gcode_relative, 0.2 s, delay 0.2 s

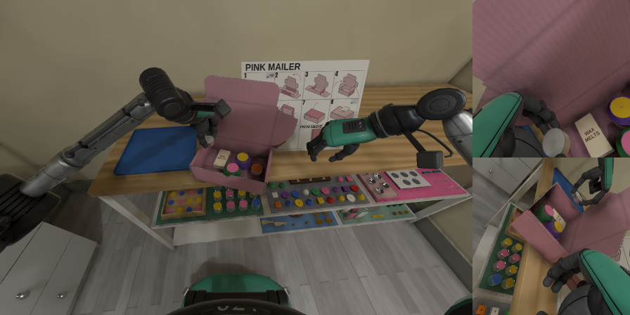R 434 -247 107, 20 -5 -98, 25 97 0, 31, tips 15 24 124, 24 70 126, 7 70 126, -10 40 66, -22 39 60. L 500 86 116, 1 0 -100, -97 25 -1, 30, tips 15 -23 124, 24 -68 125, 6 -69 125, -10 -42 56, -22 -41 51. Base. Head 0 41. Camera 139 0 440, 66 0 -75, 0 -100 0

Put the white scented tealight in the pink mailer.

T2 G91 G1 X-0.9 Y-3.2 Z-31.2 A0.0 B0.0 C0.0 S15.5
